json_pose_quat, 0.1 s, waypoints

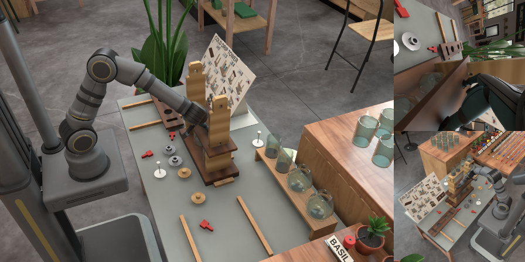R 519 3 161, 53 1 -85, -1 100 1, 59, tips 14 -9 104, 14 88 104, 6 38 53. Base. Camera 169 -904 1011, 24 70 -67, 94 -34 -3
{"arm": {"position": [0.519, 0.003, 0.161], "rotation": [0.275, -0.003, 0.961, 0.005], "gripper": 0.059, "thumb": [0.014, -0.009, 0.104], "index": [0.014, 0.088, 0.104], "middle": [0.006, 0.038, 0.053]}, "base": [0.000, 0.000, 0.000]}

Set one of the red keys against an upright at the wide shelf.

{"arm": {"position": [0.508, 0.004, 0.180], "gripper": 0.060, "index": [0.014, 0.088, 0.105], "middle": [0.006, 0.038, 0.057]}}
